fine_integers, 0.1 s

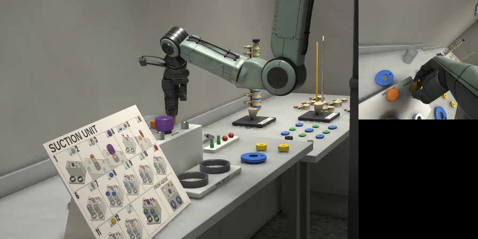R 510 -165 183, 3 2 -100, 32 -95 -1, 18, tips 19 36 148, 30 74 149, 8 73 149, -13 52 68. Base. Camera -186 1564 568, 35 -91 -22, -93 -35 -4
51004,-16524,18287,-30840,-5113,-457,1796,1864,3629,14840,3019,7413,14912,846,7259,14919,-1326,5154,6783,0,0,0

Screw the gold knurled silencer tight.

50921,-16713,18279,-31230,459,-254,156,2164,6229,13940,2918,6513,14612,746,6259,14519,-1325,5164,6786,0,-1,0
